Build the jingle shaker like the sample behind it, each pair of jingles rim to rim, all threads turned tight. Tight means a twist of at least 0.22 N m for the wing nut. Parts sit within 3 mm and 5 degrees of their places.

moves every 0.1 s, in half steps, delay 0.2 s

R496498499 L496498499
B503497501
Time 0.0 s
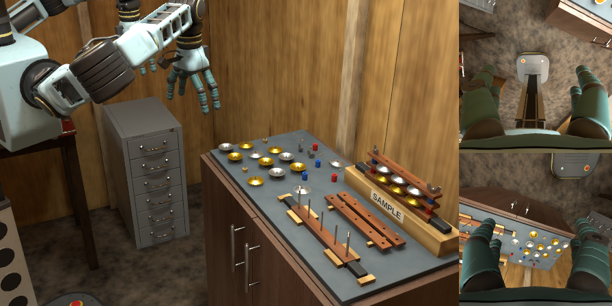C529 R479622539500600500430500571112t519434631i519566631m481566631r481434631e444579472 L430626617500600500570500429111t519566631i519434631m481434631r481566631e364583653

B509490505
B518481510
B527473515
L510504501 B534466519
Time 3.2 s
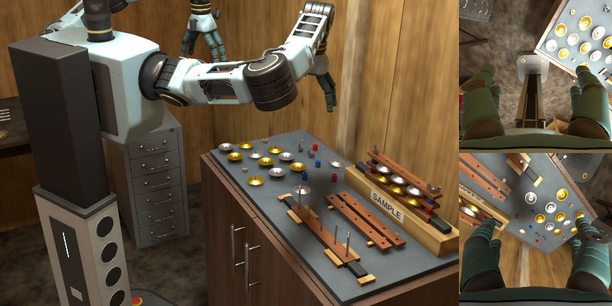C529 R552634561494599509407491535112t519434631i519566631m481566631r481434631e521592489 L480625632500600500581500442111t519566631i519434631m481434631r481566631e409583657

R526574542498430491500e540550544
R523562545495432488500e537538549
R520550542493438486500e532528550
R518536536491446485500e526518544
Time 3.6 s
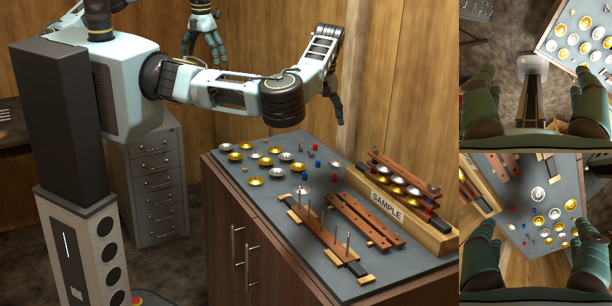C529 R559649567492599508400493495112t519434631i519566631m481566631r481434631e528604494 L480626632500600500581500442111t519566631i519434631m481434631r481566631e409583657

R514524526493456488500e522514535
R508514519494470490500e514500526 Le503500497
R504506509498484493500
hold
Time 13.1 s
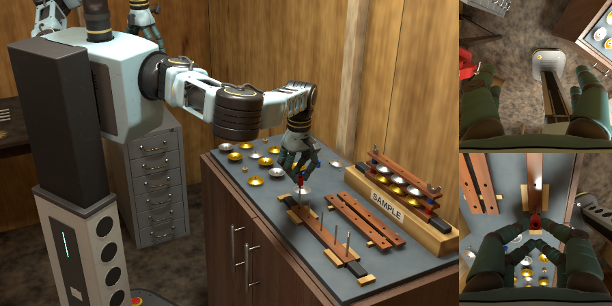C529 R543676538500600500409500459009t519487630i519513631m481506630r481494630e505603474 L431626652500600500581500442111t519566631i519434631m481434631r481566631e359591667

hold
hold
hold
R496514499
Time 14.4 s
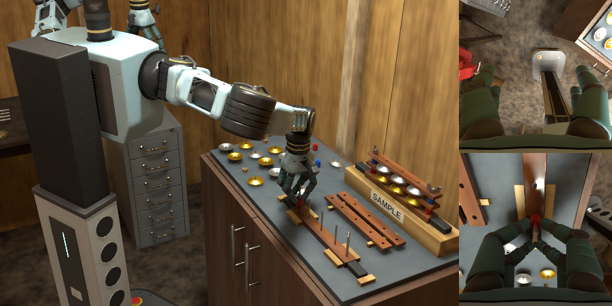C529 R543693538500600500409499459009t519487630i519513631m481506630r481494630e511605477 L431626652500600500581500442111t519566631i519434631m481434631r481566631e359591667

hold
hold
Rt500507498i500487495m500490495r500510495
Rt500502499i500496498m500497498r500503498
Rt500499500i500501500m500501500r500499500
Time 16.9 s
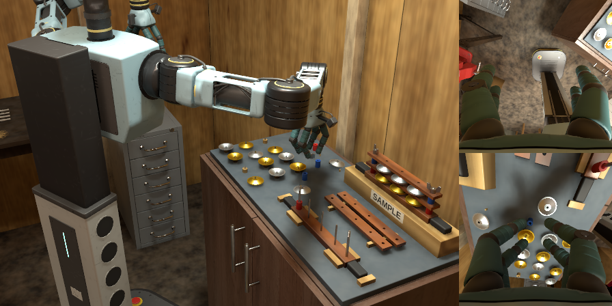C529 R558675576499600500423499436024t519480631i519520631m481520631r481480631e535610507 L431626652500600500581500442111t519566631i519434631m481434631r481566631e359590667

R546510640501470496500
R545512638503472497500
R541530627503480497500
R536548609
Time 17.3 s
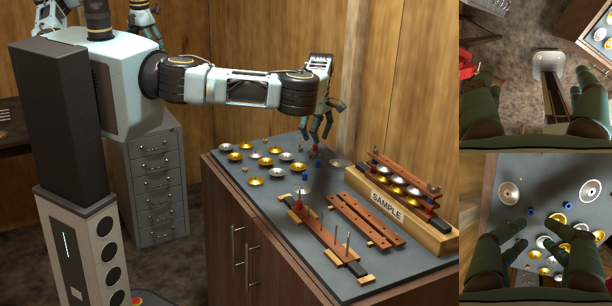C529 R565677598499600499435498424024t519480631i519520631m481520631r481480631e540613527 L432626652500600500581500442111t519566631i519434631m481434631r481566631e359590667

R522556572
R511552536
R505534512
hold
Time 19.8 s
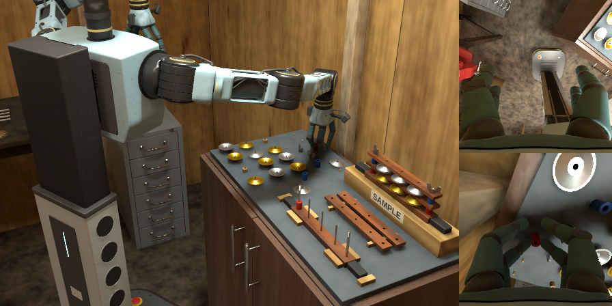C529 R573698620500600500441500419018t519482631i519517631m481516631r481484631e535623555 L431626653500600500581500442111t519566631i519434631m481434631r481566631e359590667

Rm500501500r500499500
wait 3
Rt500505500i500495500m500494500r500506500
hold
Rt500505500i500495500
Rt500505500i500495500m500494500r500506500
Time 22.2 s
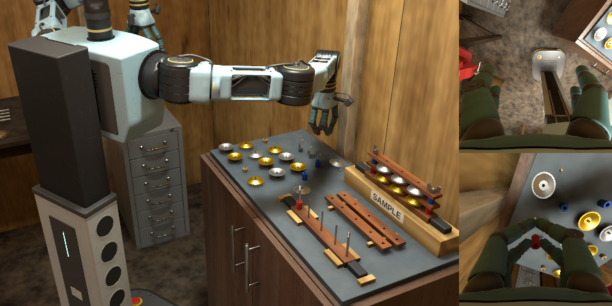C529 R572678608501600501438501422000t519493630i519507630m481514631r481486631e540614538 L431626653500600500581500442111t519566631i519434631m481434631r481566631e359590667

R493490345498518501500
R493492345498518501500
R494492343498518501500
R494492343499518502500
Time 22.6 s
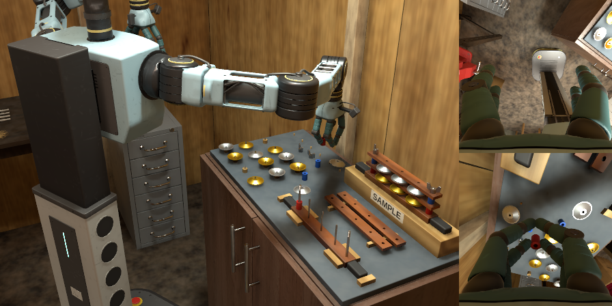C529 R572675582501600501430502429000t519494630i519507630m481514631r481486631e537611513 L431626652500600500581500442111t519566631i519434631m481434631r481566631e359590667

R494490343499518502500e434484396
R493490345499520502500
R493490345498520501500
R493492345498518501500
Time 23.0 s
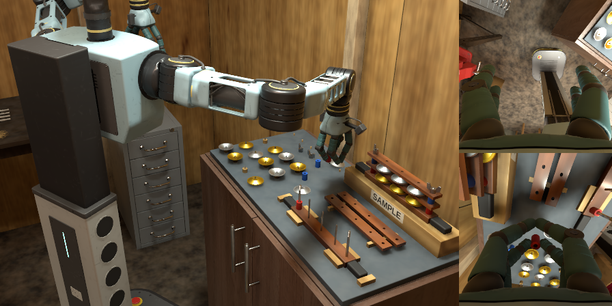C529 R571674554501600501422501437000t519494630i519507630m481514631r481486631e526608492 L431626652500600500581500442111t519566631i519434631m481434631r481566631e359590667

R493492345498518501500e423490438
R495490346498518501500
R494490348500518500500
R493490347500518500500
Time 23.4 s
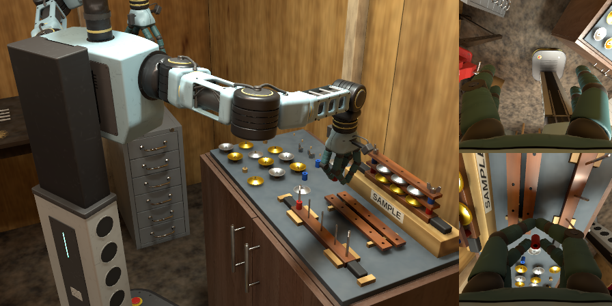C529 R570673527500600501416501446000t519494630i519507630m481514631r481486631e512605478 L431626652500600500581500442111t519566631i519434631m481434631r481566631e359590667

R492490349498516499500e441494472
R493492351498512499500e452498479
R493498376e464502486
R494512412498504499500e481504493 Le500498500
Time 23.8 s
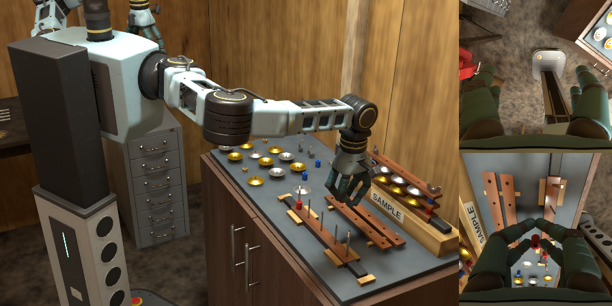C529 R569671499500600501410501456000t519494630i519507630m481514631r481486631e499603471 L431626652500600500581500442111t519566631i519434631m481434631r481566631e359590667

R496516451
hold
R497504495
R498500499
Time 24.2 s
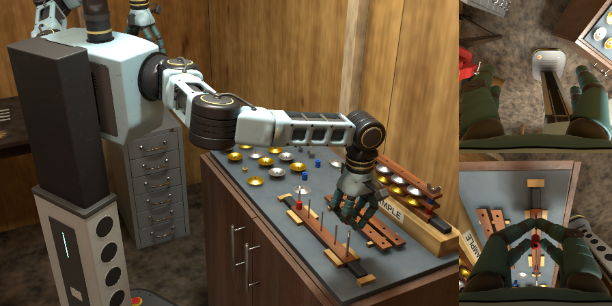C529 R569673481500600501409500459000t519494630i519507630m481514631r481486631e494604469 L431625652500600500581500442111t519566631i519434631m481434631r481566631e359590667

hold
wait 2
R499500498
R499502496
R502504494
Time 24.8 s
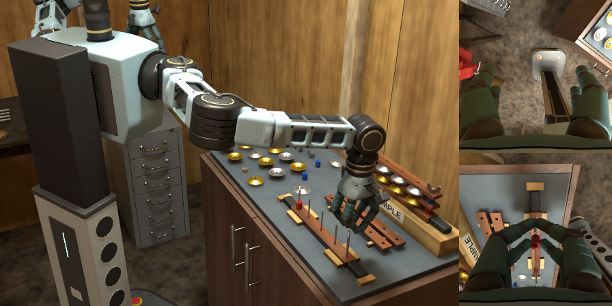C529 R569673481500600500409500459000t519494630i519507630m481514631r481486631e494604469 L432626652500600500581500442111t519566631i519434631m481434631r481566631e359590667

R502506494
R502508494
R499508496
R499508498
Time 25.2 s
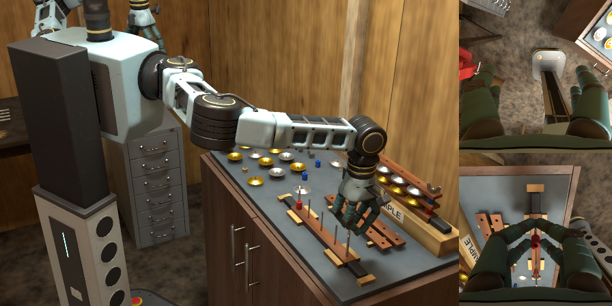C529 R569674480500600500409500459000t519494630i519507630m481514631r481486631e495604469 L431626652500600500581500442111t519566631i519434631m481434631r481566631e359590667

R496508499
R496508499
hold
hold
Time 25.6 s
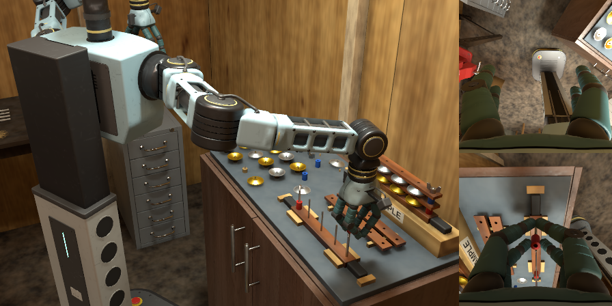C529 R570676479500600500409500459000t519494630i519507630m481514631r481486631e495605469 L432626652500600500581500442111t519566631i519434631m481434631r481566631e359590667

hold
hold
hold
R498498501
R497498503
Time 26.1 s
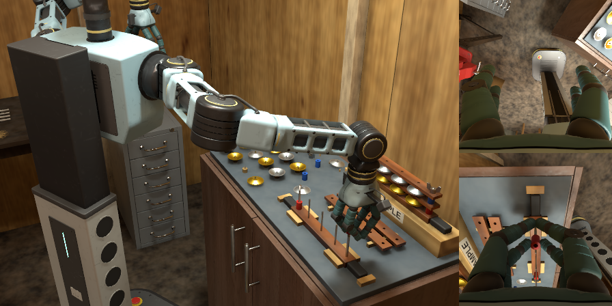C529 R569677479500600500409500459000t519494630i519507630m481514631r481486631e495605469 L431626652500600500581500442111t519566631i519434631m481434631r481566631e359590667

hold
hold
R496498499
hold
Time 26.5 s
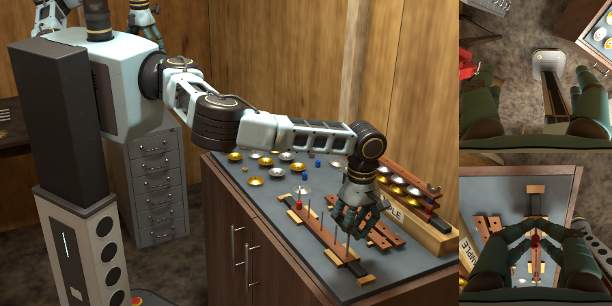C529 R569677480500600500409500459000t519494630i519507630m481514631r481486631e495605469 L432626652500600500581500442111t519566631i519434631m481434631r481566631e359590667

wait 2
R498512499
R498528499
R498546499
R498556501e512520503
R498560501
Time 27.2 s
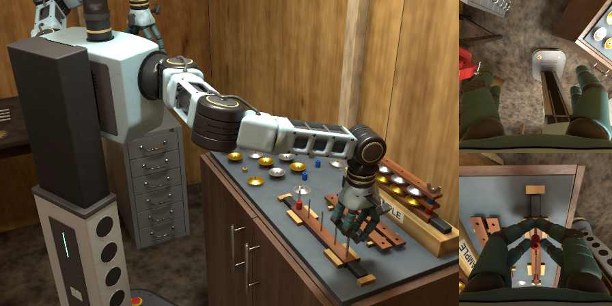C529 R569680480500600500409500459000t519494630i519507630m481514631r481486631e496605469 L431626652500600500581500442111t519566631i519434631m481434631r481566631e359590667

R498556499
R496544499
R496530499
R496516501
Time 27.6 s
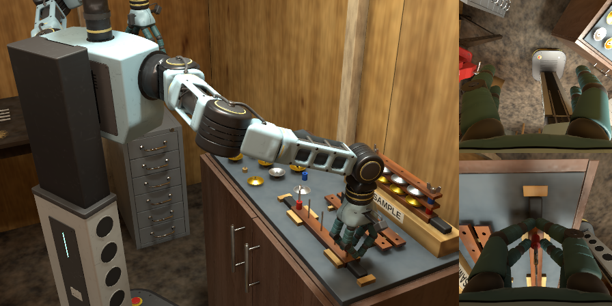C529 R570692480500600500409500459000t519494630i519507630m481514631r481486631e499609470 L432626652500600500581500442111t519566631i519434631m481434631r481566631e359590667

hold
hold
R498498499
hold
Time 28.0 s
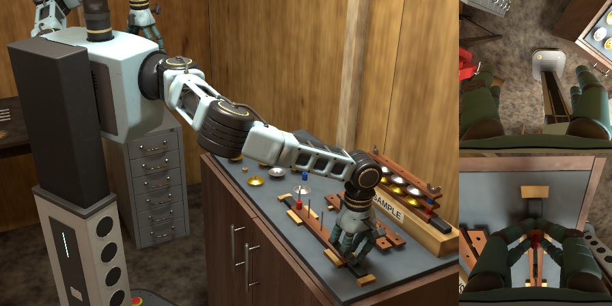C529 R569694480500600500409500459000t519494630i519507630m481514631r481486631e499609471 L432626652500600500581500442111t519566631i519434631m481434631r481566631e359590667

hold
Rt500496500i500503500m500500499r500500499
Rt500486501i500513501m500508500r500492500
Rt500480501i500520501m500513500r500487500
Rt500483500i500518500m500513500r500487500
Rt500490500i500512500
Rm500504500r500496500
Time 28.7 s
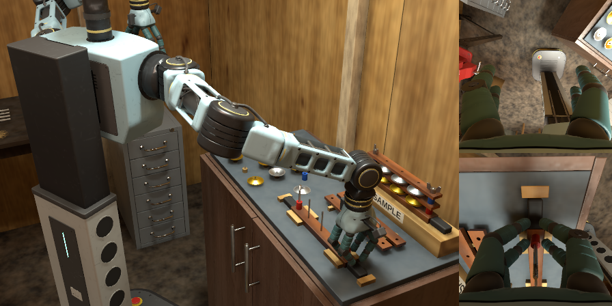C529 R569694480500600500409500459025t519478631i519520631m481522631r481478631e499609471 L432626652500600500581500442111t519566631i519434631m481434631r481566631e359590667

hold
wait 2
R498494499
R498480499
R498458501
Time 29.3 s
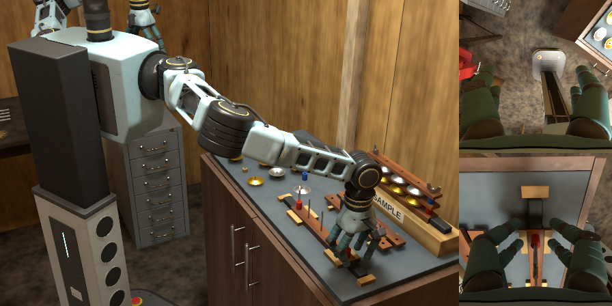C529 R569694480500600500409500459040t519472631i519528631m481528631r481472631e499609471 L432626652500600500581500442111t519566631i519434631m481434631r481566631e359590667

R494420507e481484493 Le500500500
R492394521e475476491
R486410560e483482494
R479444604
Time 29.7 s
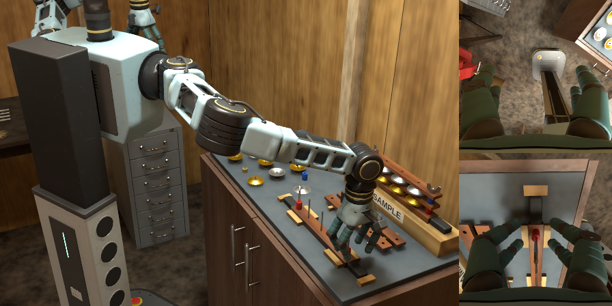C529 R569687480501600500409500459040t519472631i519528631m481528631r481472631e497607470 L432626652500600500581500442111t519566631i519434631m481434631r481566631e359590667

R475478634
R472496646
R471504650e542504519
R471506652e555512527
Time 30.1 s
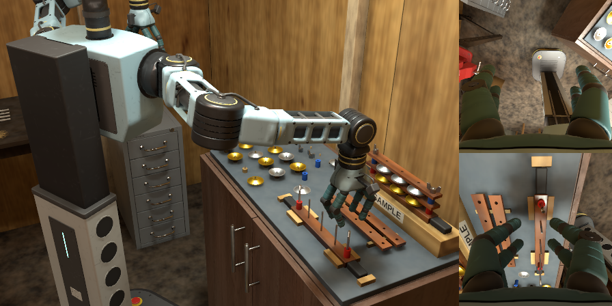C529 R567675495501600500409501459040t519472631i519528631m481528631r481472631e496604469 L431626652500600500581500442111t519566631i519434631m481434631r481566631e359589667

R469508651
R469506651
R469506651
R469506651
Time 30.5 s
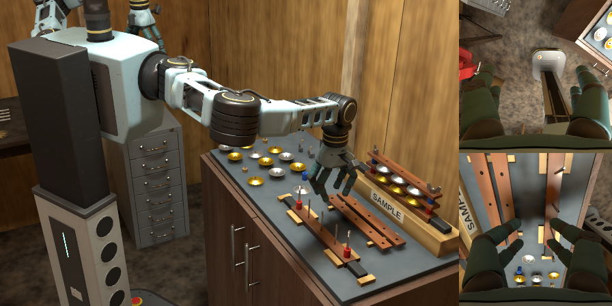C529 R562677525501600499409500459040t519472631i519528631m481528631r481472631e509605476 L431626652500600500581500442111t519566631i519434631m481434631r481566631e359590667

R471506652
R471506650
R471506650
R470508647
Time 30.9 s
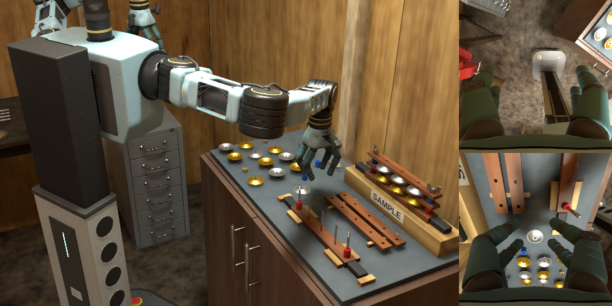C529 R557678549500600499409500459040t519472631i519528631m481528631r481472631e520607485 L431626652500600500581500442111t519566631i519434631m481434631r481566631e359590667

R471518643
R472532629
R480540592
R489542551
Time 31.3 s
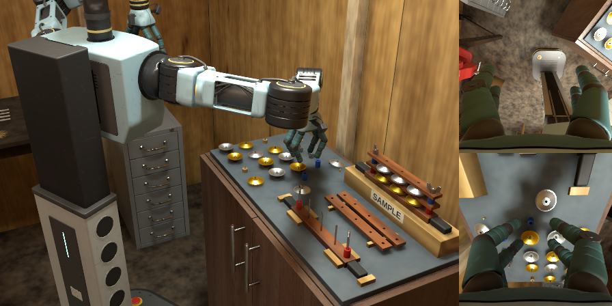C529 R552681579500600499409500459040t519472631i519528631m481528631r481472631e535612508 L431626652500600500581500442111t519566631i519434631m481434631r481566631e359590667

R495530517e507506522
Re502498507
R498502499
hold
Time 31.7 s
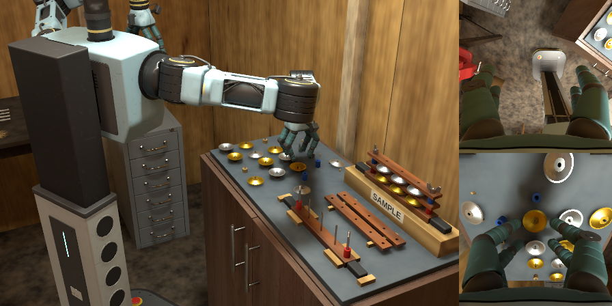C529 R551687588500600499409500459040t519472631i519528631m481528631r481472631e538614515 L431626652500600500581500442111t519566631i519434631m481434631r481566631e359590667

hold
R498518499
R499536498
R499546498
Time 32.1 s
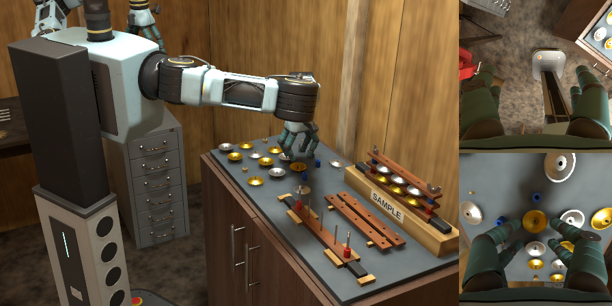C529 R550687588500600500409500459040t519472631i519528631m481528631r481472631e538614515 L431626652500600500581500442111t519566631i519434631m481434631r481566631e359590667

R501542498
R498528499
hold
hold
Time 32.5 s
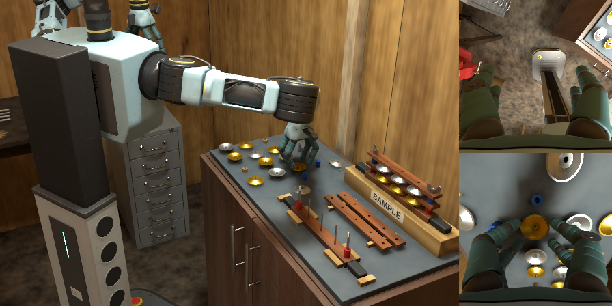C529 R551694588500600500409500459040t519472631i519528631m481528631r481472631e538615516 L431626652500600500581500442111t519566631i519434631m481434631r481566631e359590667

hold
Rt500505500i500495500m500495500r500505500
hold
Rt500505500i500495500
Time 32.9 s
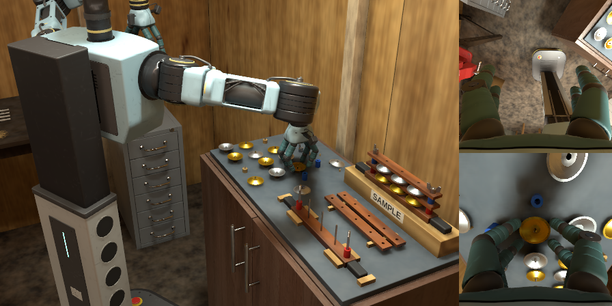C529 R550696588500600500409500459040t519472631i519528631m481528631r481472631e538616517 L431626652500600500581500442111t519566631i519434631m481434631r481566631e359590667

Rt500505500i500495500m500495500r500505500
Rt500505500i500495500m500495500r500504500
Rt500505500i500495500r500504500
Rt500505500i500495500m500495500r500504500
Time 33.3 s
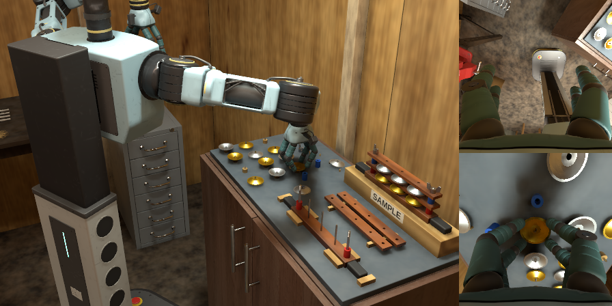C529 R551696588500600500409500459027t519479631i519522631m481522631r481478631e538616517 L431626652500600500581500442111t519566631i519434631m481434631r481566631e359590667

Rt500506500i500495500m500495500r500504500
Rt500501500i500495500r500504500
Ri500499500m500500499r500502500
Rt500505498i500494498m500495498r500505498
Rt500509497i500489496m500490496r500510496
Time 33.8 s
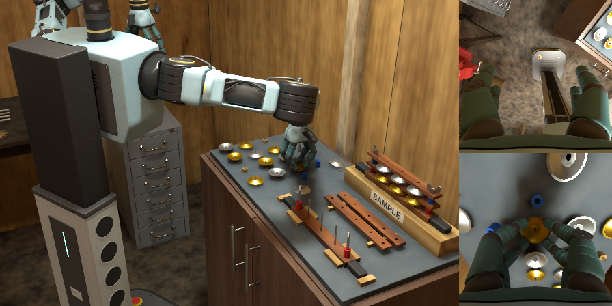C529 R550696588500600500409500459021t519482632i519518632m481518631r481482631e538616517 L431626652500600500581500442111t519566631i519434631m481434631r481566631e359590667

R499500498t500511496i500485494m500486495r500513495
R499484498
R499464496m500486495
R500430485
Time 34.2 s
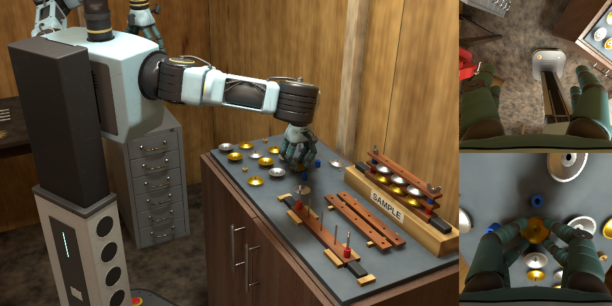C529 R551696588500600500409500459019t519483631i519518632m481518631r481482631e538616517 L431626652500600500581500442111t519566631i519434631m481434631r481566631e359590667

R502408468
R508412432
R512432398
R515460372
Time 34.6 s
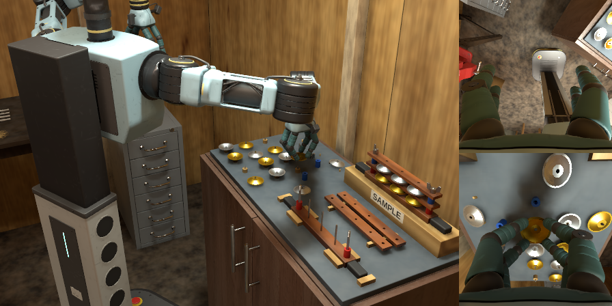C529 R551684585501600500409501459019t519483631i519518631m481518631r481482631e537613512 L431626653500600500581500442111t519566631i519434631m481434631r481566631e359590667

R516478360
R517490356
R517494356e422486409
R517496356e416488418
